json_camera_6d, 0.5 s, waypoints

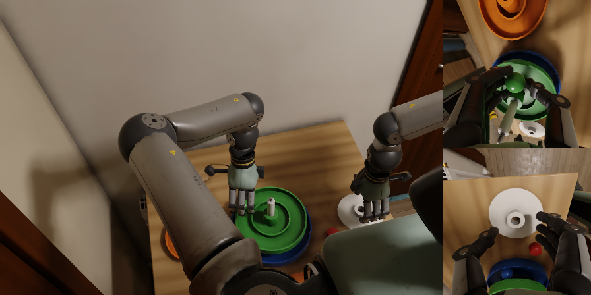R 396 156 1146, 8 60 80, 21 77 -60, 66, tips 0 -42 145, 23 41 146, 0 41 146, -23 41 147. L 59 151 1109, 5 79 61, 16 -61 78, 31, tips 0 22 145, 23 -15 145, 0 -26 147, -23 -15 145. Base. Camera 1101, -8 -60 -80
{"right": {"position": [0.396, 0.156, 1.146], "rotation": [0.974, -0.215, 0.066, 0.211, 0.774, -0.597], "gripper": 0.066, "thumb": [0.000, -0.042, 0.145], "index": [0.023, 0.041, 0.146], "middle": [0.000, 0.041, 0.146], "ring": [-0.023, 0.041, 0.147]}, "left": {"position": [0.059, 0.151, 1.109], "rotation": [-0.986, -0.059, 0.153, 0.157, -0.608, 0.778], "gripper": 0.031, "thumb": [0.000, 0.022, 0.145], "index": [0.023, -0.015, 0.145], "middle": [0.000, -0.026, 0.147], "ring": [-0.023, -0.015, 0.145]}, "base": [0.000, 0.000, 0.000]}

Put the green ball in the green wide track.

{"right": {"position": [0.396, 0.156, 1.146], "rotation": [0.974, -0.216, 0.062, 0.210, 0.771, -0.601], "gripper": 0.066, "thumb": [0.000, -0.042, 0.145], "index": [0.023, 0.041, 0.146], "middle": [0.000, 0.041, 0.146], "ring": [-0.023, 0.041, 0.147]}, "left": {"position": [0.061, 0.167, 1.129], "rotation": [-0.986, -0.056, 0.157, 0.159, -0.604, 0.781], "gripper": 0.017, "thumb": [0.000, 0.014, 0.141], "index": [0.023, -0.015, 0.145], "middle": [0.000, -0.012, 0.144], "ring": [-0.023, -0.016, 0.145]}, "base": [0.000, 0.000, 0.000]}
